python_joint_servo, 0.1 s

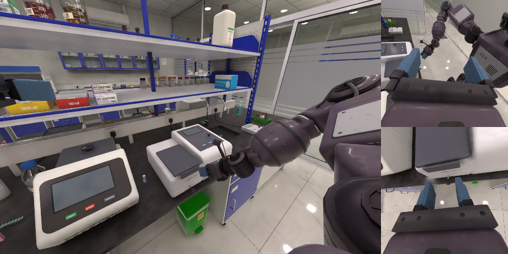R joints 83 101 -115 136 -10 -33 -60, 489 -364 989, 77 20 -60, 10 -98 -19, 44. L joints 66 39 -16 104 -44 71 -40, 507 51 1349, -42 -90 -7, -91 42 -3, 94. Torso joints 241. Camera 174 -54 1387, 74 -53 -40, -58 -81 0
right.servo_j([1.451, 1.763, -2.000, 2.376, -0.179, -0.572, -1.045])
right.gripper.move(0.044)
left.servo_j([1.144, 0.681, -0.279, 1.816, -0.768, 1.234, -0.692])
left.gripper.move(0.094)
torso.move(0.241)

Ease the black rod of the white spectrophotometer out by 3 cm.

right.servo_j([1.438, 1.620, -2.034, 2.391, -0.055, -0.837, -1.146])
left.servo_j([1.143, 0.682, -0.279, 1.818, -0.768, 1.233, -0.690])
